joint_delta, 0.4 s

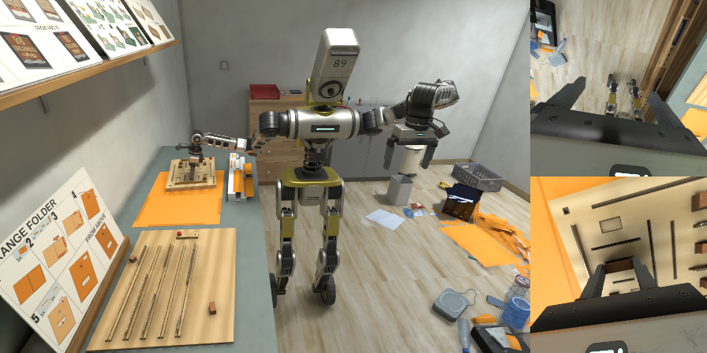R joints -48 8 97 98 -131 93 1, -141 -608 888, 3 -22 -98, -99 -11 0, 49. L joints 130 30 -110 81 -56 97 -133, 464 155 1226, 0 0 -100, 0 -100 0, 110. Torso joints 466. Base. Camera 1208 -337 1603, -87 7 -48, 8 100 2

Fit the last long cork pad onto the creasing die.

R499503497489499496496490
